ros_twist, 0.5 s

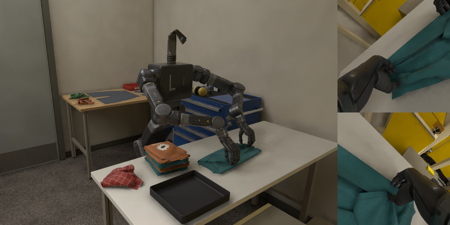R 601 -33 831, -3 0 -100, 99 13 -3, 26, tips 15 26 124, 21 67 125, 4 67 125, -13 68 122, -28 70 109. L 501 217 829, -4 0 -100, -100 -7 4, 26, tips 15 -26 124, 21 -67 125, 4 -67 125, -13 -68 122, -27 -70 109. Base. Camera 1399 -1066 1482, -77 57 -29, 60 80 2

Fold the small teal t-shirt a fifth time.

right_twist: {linear: {x: 0.011, y: 0.009, z: 0.021}, angular: {x: 0.00, y: -0.04, z: 0.18}}
right_gripper: {position: 0.030}
right_thumb: {thumb_x: 0.000, thumb_y: -0.005, thumb_z: 0.000}
right_index: {index_x: 0.000, index_y: 0.004, index_z: 0.000}
right_middle: {middle_x: 0.000, middle_y: 0.004, middle_z: 0.000}
right_ring: {ring_x: 0.000, ring_y: 0.002, ring_z: 0.000}
right_little: {little_x: 0.000, little_y: 0.005, little_z: 0.000}
left_twist: {linear: {x: 0.020, y: 0.003, z: 0.023}, angular: {x: 0.01, y: -0.07, z: -0.18}}
left_gripper: {position: 0.029}
left_thumb: {thumb_x: 0.000, thumb_y: 0.003, thumb_z: 0.000}
left_index: {index_x: 0.000, index_y: -0.005, index_z: -0.001}
left_middle: {middle_x: 0.000, middle_y: -0.002, middle_z: 0.000}
left_ring: {ring_x: 0.000, ring_y: -0.004, ring_z: 0.000}
left_little: {little_x: 0.000, little_y: -0.005, little_z: 0.000}
cmd_vel: {linear: {x: 0.000, y: 0.000}, angular: {z: 0.000}}
